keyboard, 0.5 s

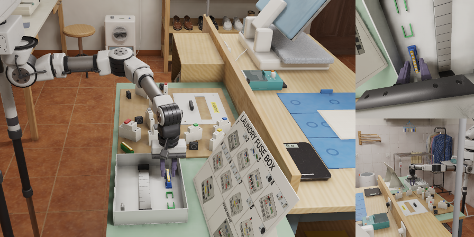R 1 841 1091, 1 100 0, -100 1 -10, 24. Base. Camera 881, 2 50 87, 100 -4 0

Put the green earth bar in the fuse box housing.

> a26 r84 w26 q5 z5
